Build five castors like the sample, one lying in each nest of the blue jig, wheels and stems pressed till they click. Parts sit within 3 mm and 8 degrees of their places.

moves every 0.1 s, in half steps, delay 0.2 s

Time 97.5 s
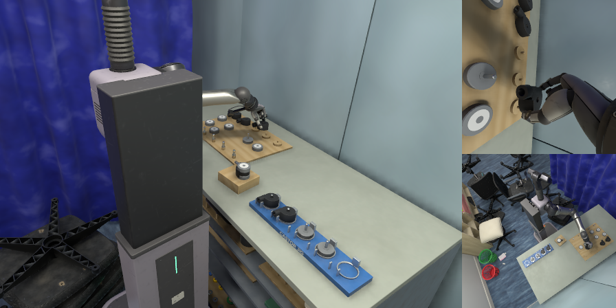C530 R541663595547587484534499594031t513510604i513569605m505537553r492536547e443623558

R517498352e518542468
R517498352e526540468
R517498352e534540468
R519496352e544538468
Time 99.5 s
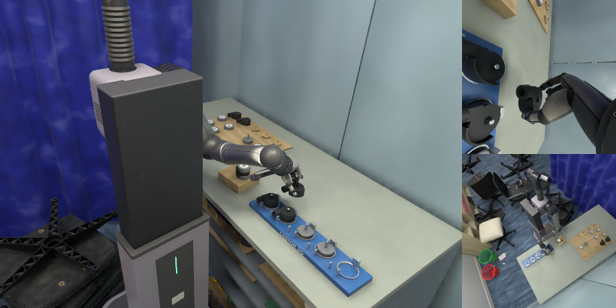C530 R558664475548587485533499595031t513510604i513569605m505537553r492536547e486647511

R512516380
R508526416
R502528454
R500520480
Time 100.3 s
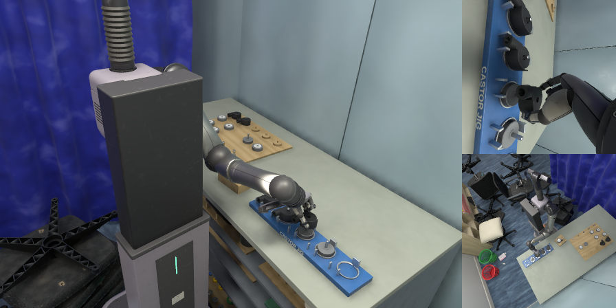C530 R562669446548587485533499594031t513510604i513569605m505537553r492536547e492643487

hold
hold
R496498504
hold
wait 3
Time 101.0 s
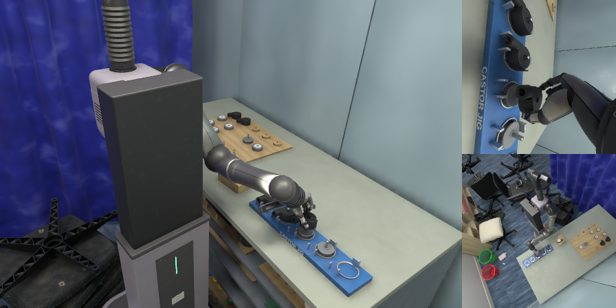C530 R562669447548587484533499594031t513510604i513569605m505537553r492536547e492643488

R498502502500500502500
R498510502
R496522502t502523496
R496530500
R496536500
R498536500
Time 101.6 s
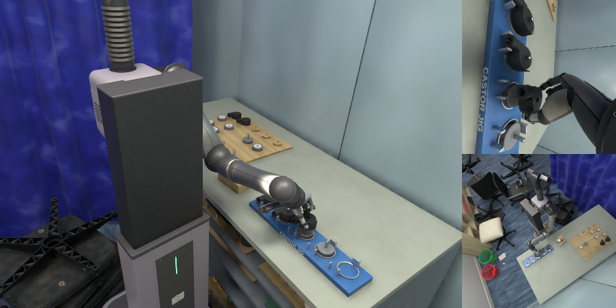C530 R562670447547587484533499594031t513510604i513569605m505537553r492536547e492643488

R498532500
R496524500
hold
hold
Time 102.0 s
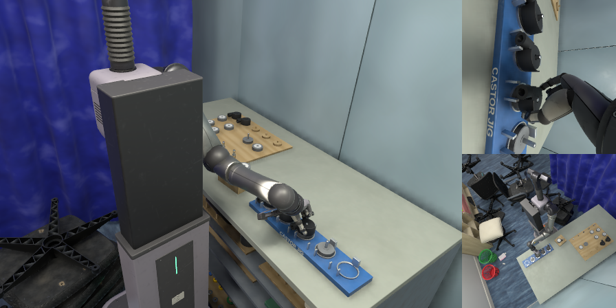C530 R562676447547587484533499594031t513510604i513569605m505537553r492536547e491644488

R498500500
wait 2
Rt501517498i501483498
R498500500t500506500i500494500
Rt500499500i500501500
R498494500t500498500i500502500
R498478500t500497500i500503500
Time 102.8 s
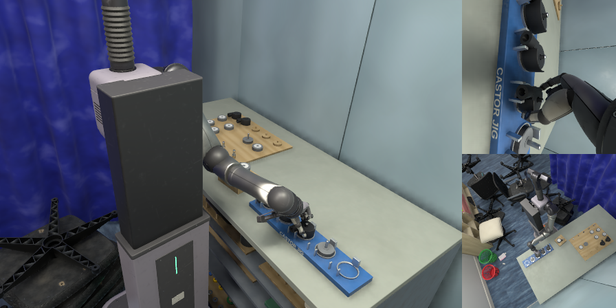C530 R561678447547587484533499594033t513509605i513570606m505537553r492536547e490644488

R498456504t500499500i500501500
R494432528502500504500t500493500i500506500m500500501r500499501
R486422556502498506500t500495500i500504500m500499505r500499504
R480434592504498508500m500499506r500498505e496510560
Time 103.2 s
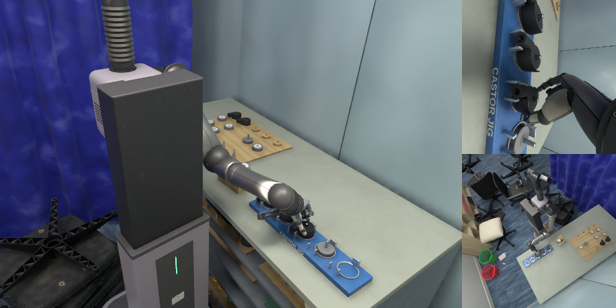C530 R561674447547587484533499594036t513506605i513573606m505537553r492536547e491644488

R472456616504496510500m500499506r500498505
R470476632504496510500m500500505r500499505
R469488636504496510500
R467494638504498510500
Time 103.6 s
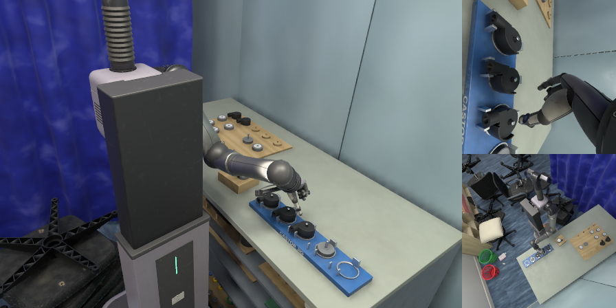C530 R558665462542589486532500595042t513501605i513577606m505536559r492533552e490645496

R465496640504498510500
R465496640504496510500m500500501
R463496638504496510500t499501500e444496592
R463496638504496510500e438492584
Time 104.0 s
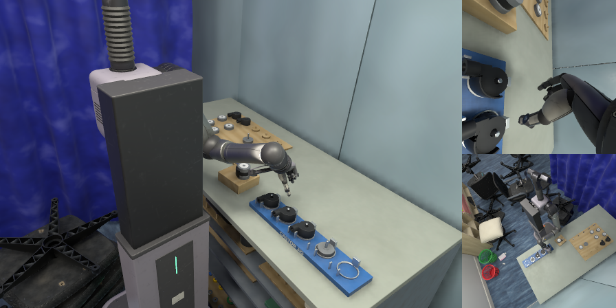C530 R553664484537592488531500595043t513501605i513577606m505536562r492534555e484647514

R461496636504496510500e432490580
R457498638506496510500e428484576
R455498636506496510500e424482570
R453498636504496510500e422478564
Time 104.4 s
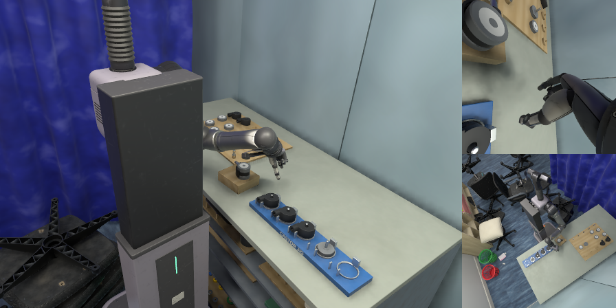C530 R546664507532594490529500596042t512502604i513577606m505536563r492534555e475646528

R450496634504498510500e420476558
R448496634504498510500e418472552
R446496632504496510500e418470544
R442496632504496510500e420468538
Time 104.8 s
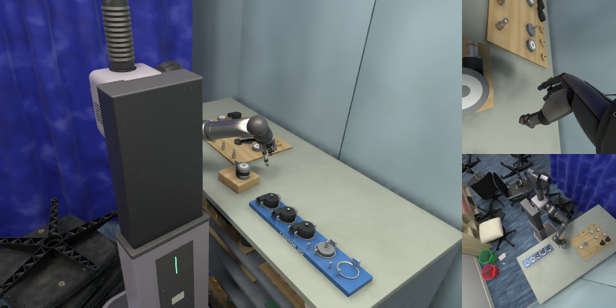C530 R539664529527596492527500596042t512502604i513577606m505536563r492534555e462643539

R440498630504496510500e422466532
R438498630504496510500e424464528
R436498628504496510500e428462524
R434498628504496510500e430462520
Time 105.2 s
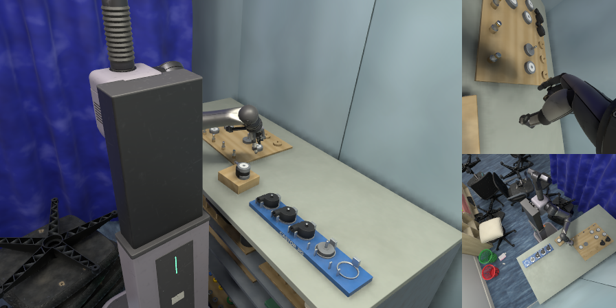C530 R529664550521598494526500597042t512502604i513577606m505536563r492534555e449638545

R432496626504498510500e436462518
R430496624504498510500e440460516
R428496622504496510500e446460514
R426496622504496510500e450460512
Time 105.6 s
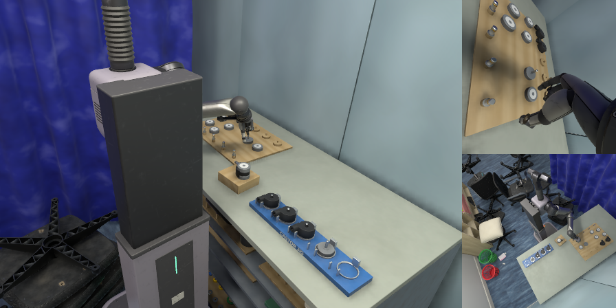C530 R519664571515599496524500597042t512502604i513577606m505536563r492534555e437632549

R424498622504496510500e456462510
R422498620502496510500e462462510
R422498620502496508500e468462510
R422498618502498508500e476464512
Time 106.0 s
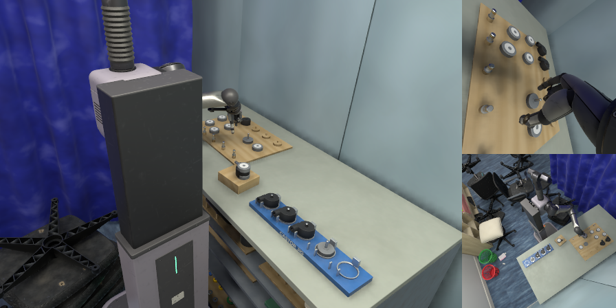C530 R506664591510600498522500597042t512502605i513577606m505536563r492534555e429625551

R420500618504498510500e482466512
R422510614504498510500e492472514
R428520604504496510500e500480512
R448534574e508494508
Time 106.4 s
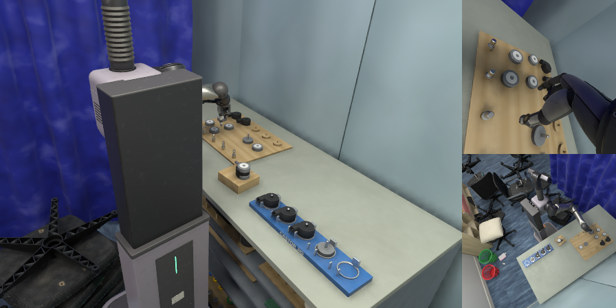C530 R493664611504600499521500598042t512502605i513577606m505536563r492534555e424619553

R468538544502498504500e510506502
R486532516
R494518504502500502500
hold
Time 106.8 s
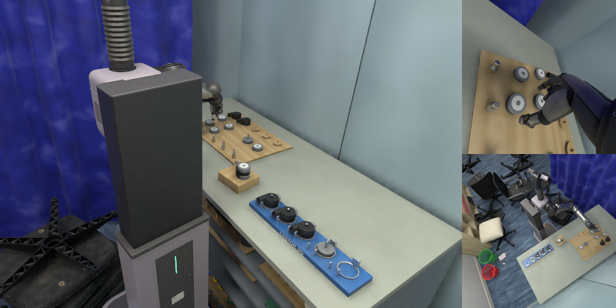C530 R485670623501600500519500598042t512502605i513577606m505536563r492534555e425617554

hold
hold
hold
hold
R500498496
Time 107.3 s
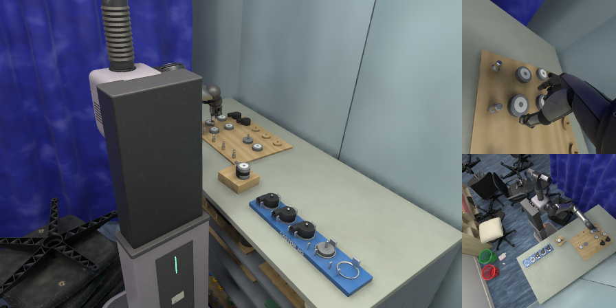C530 R485671623500600500519500598042t512502605i513577606m505536563r492534555e425618554

R502498494
hold
hold
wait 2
R498510500
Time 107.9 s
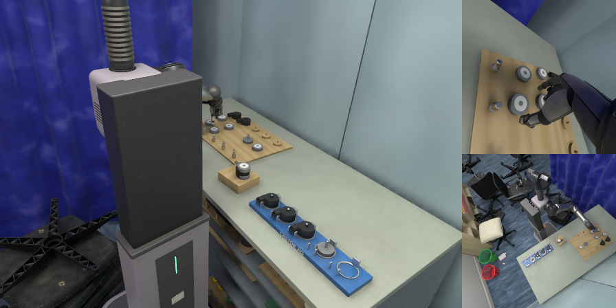C530 R485671623500600500519500598042t512502605i513577606m505536563r492534555e425618554

R498524502
R498544502
R498556500t500503500i500497500
R498554500t500504500e516526492
R498544498t500502500i500498500
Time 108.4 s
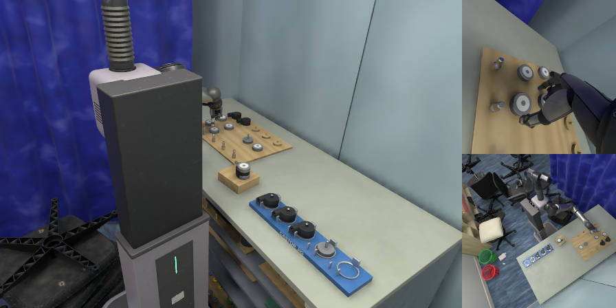C530 R485675623500600500519500598042t512502605i513577606m505536563r492534555e426619554

R500526498t500504500i500496500m500500499
Rt501511500i501489500m500500498r500500498
Rt500503500i500497500m500500499r499500500
Rt500501500i500498500m500500501r500500501
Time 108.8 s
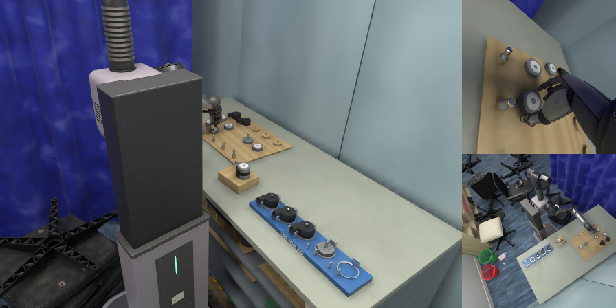C530 R485683623500600500519500598038t512505605i513574606m505536562r492534555e428623553

Rt500502500i500497500m500500501r500500501
Rt501509499i501489499m500500499r500501499
Rt501516498i501483497m500500497r500500497
Rt501517498
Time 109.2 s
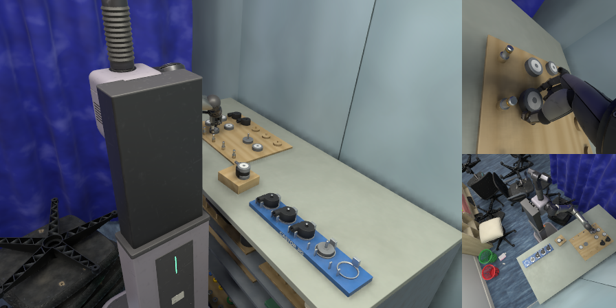C530 R485683623500600500519500598031t512509605i513569606m505536562r492534555e428623552

Rt501519497i501482497m500500497r500500498
Rm500500497r500500498
Rr500500498
Rm500500497r500500498
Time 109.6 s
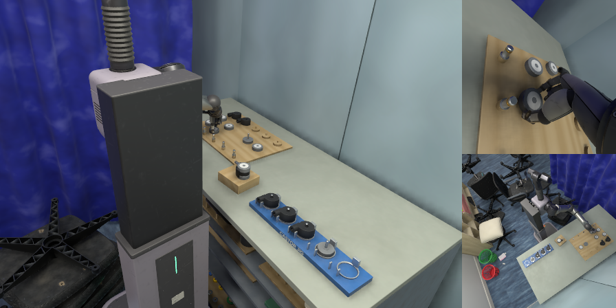C530 R485683623500600500519500598029t513510604i513567605m505536559r492534552e428623552

hold
Rm500500497r500500498
R498488498
R498468498
R504440492500504500500m500501499r500501498
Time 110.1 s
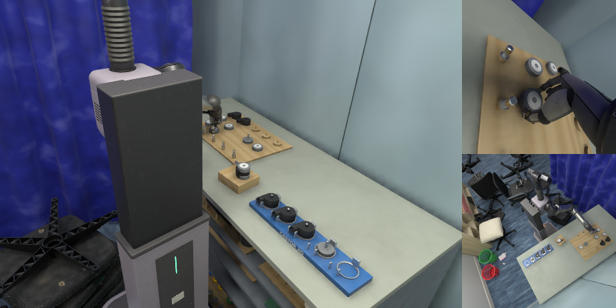C530 R485683623500600500519500598029t513510604i512567605m505537555r492534550e428623552

R516410480500508500500e478466510
R534402458500514500500e480468508
R558416432500518500500e490480506
R576442410500520500500t500518498r500501499e504496504
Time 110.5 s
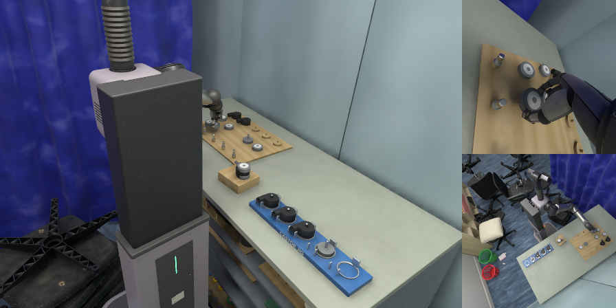C530 R486674622500600500522500598029t513510604i512567605m505537553r492535548e426619553

R586468396500520500500e516508504
R590486388500520500500e526518504
R588494384500520500500e534522504
R586496382498520500500e540524504
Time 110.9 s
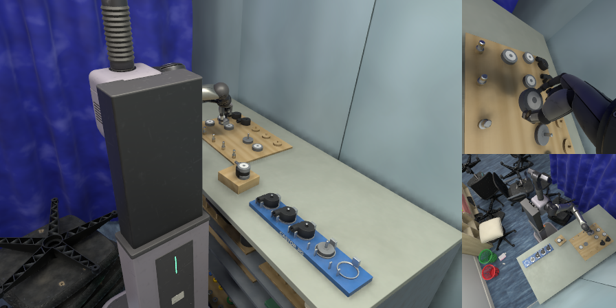C530 R498665608500600501532499595029t512510605i512567605m505537553r492536547e425618554

R584498380498520500500e546524504
R580498378500520500500e550524504
R576498374500520500500e554526502
R570496372500520500500e558524502
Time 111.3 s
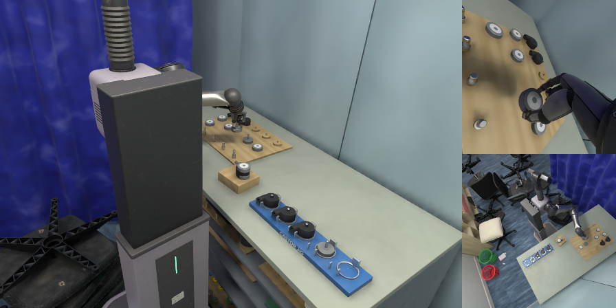C530 R513665589500600500543500590029t512510605i512567605m505537553r492536547e431621555

R566492370500520500500e562522502
R560484368500520500500e566520500
R554474368498520500500e570518500
R548468366498520500500e574516498
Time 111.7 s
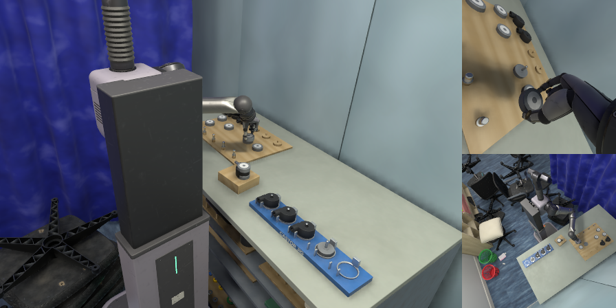C530 R524664569500600501553499585029t512510605i512567605m505537553r492536547e440625555

R539466364498520500500e580516496
R535470362500520500500e584514490
R529474360500520500500e588514484
R525482358500520500500e592512478
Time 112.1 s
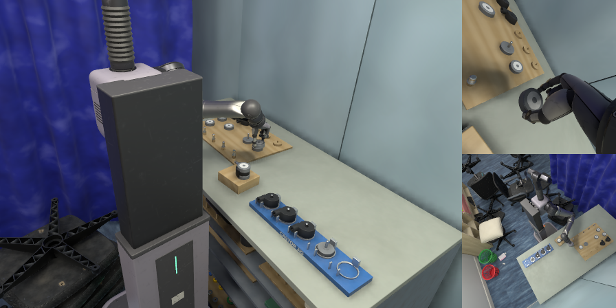C530 R533659547500600500562500578029t512510605i512567605m505537553r492536547e452628555

R519488358500520500500e594512472
R513494356500520500500e594512466
R509498356498520500500e596510456
R507502356498520500500e594510448
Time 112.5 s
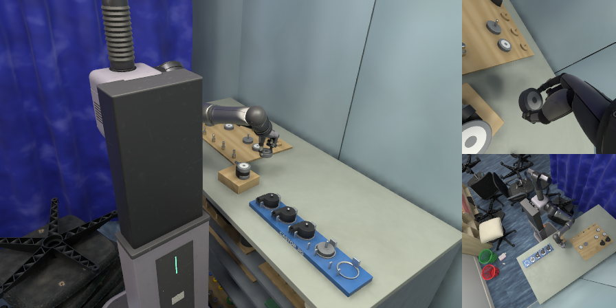C530 R537657524500600501571500571029t512510605i512567605m505537553r492536547e467630552

R503508356498520500500e590512438
R501524362500518500500e578516430
R500542372500518500500e560520426
R500554394500514500500
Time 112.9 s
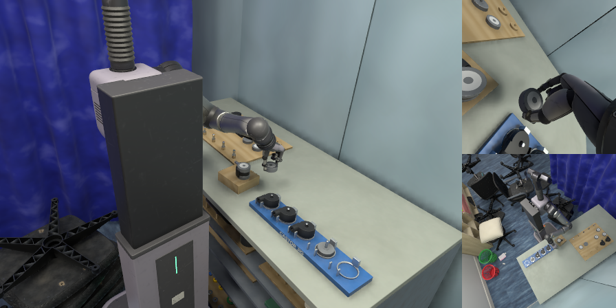C530 R539658500500600500578500562029t512510605i512567605m505537553r492536547e483632544

R498550422498510500500
R496538452498506500500
hold
hold
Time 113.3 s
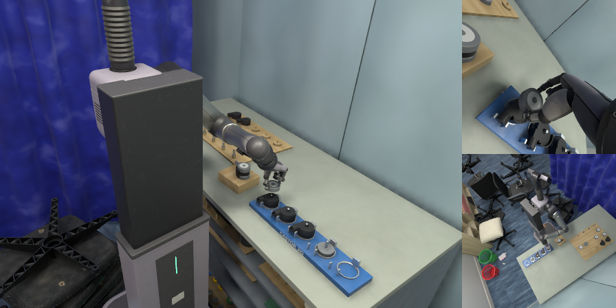C530 R539666484500600501582500557029t512510605i512567605m505537553r492536547e491635533

hold
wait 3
R498498502
R496498504
hold
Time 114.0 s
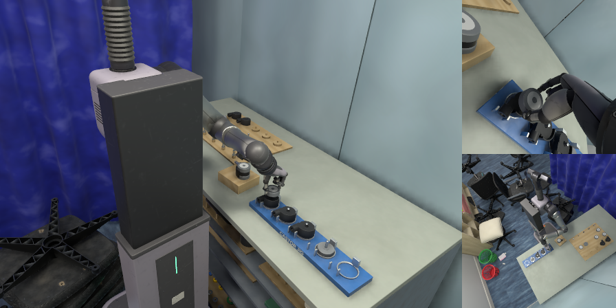C530 R539668482500600500583500556029t512510605i512567605m505537553r492536547e491636531

hold
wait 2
R498504500
R500510500502500500500
R500518500502500502500
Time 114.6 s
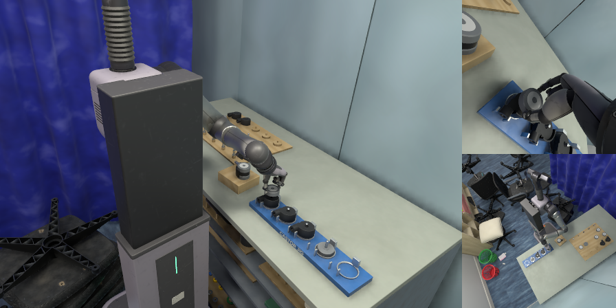C530 R539668482500600500583500556029t512510605i512567605m505537553r492536547e491636532

R500522500
R498522500
R498516500
R498510502
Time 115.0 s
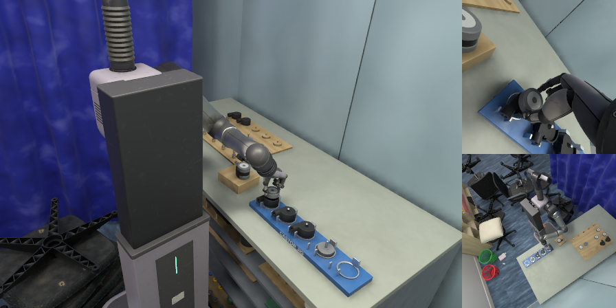C530 R539670482499600501583500556029t512510605i512567605m505537553r492536547e491636532

hold
hold
hold
hold
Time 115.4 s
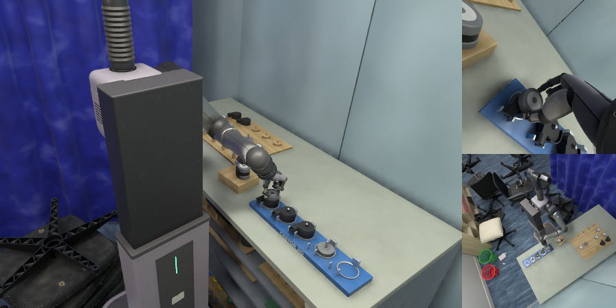C530 R539673482499600501583500556029t512510605i512567605m505537553r492536547e490637532

R496500500t501514498i502486498
Rt500505500i500495500
Rt500499500i500501500
R498494500t500498500i500502500
R498476500t500497500i500503500
R498456504t500499500i500501500
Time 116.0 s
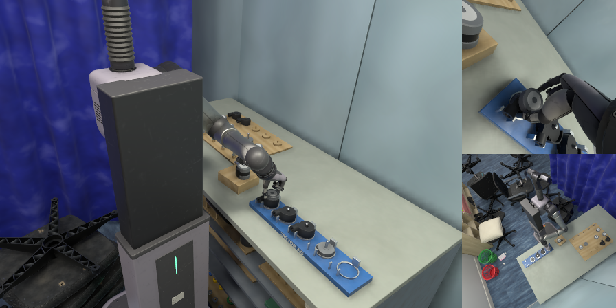C530 R539673482499600501583500556031t512509605i512568605m505537553r492536547e490637532

R498436532500498500500t500495500i500505500m500500501r500499501
R498424566500494500500t501494500i500506500m500499505r500499504
R496430600500490500500m500499506e472472566
R496440620500488498500m500499506r500499505e450474574
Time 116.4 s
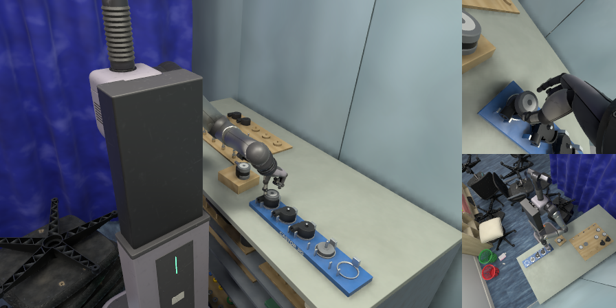C530 R539667484499600501583500556035t512507605i512571605m505537553r492536547e491635533

R494460632502488500500t500499500m500500505r500499505e430480574
R495474638502488500500r500499505e416482568
R495488642502488500500e406484560
R493494644502486498500e402484552
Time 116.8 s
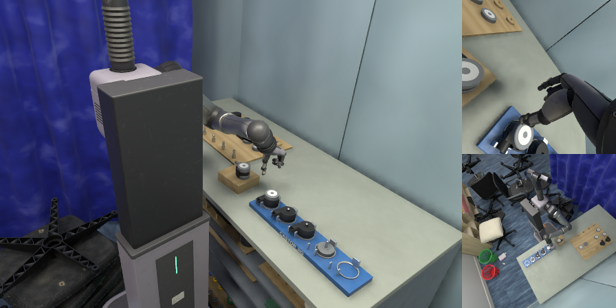C530 R539658501499600500579501561042t513502605i512576605m505536560r492534552e484631544

R489500646502486498500e402484542
R487504646502486498500e404484534
R483512644502486498500e408486526
R481518642502486498500e414484518
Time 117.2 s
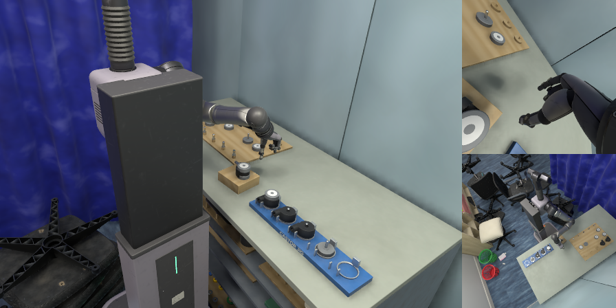C530 R538656524499600500575501566042t512502605i512576605m505536562r492534555e469629553

R477526640502486498500e420486512
R475528638500486498500e428484508
R469528638500486500500e434484506
R467522638500486500500e442482506
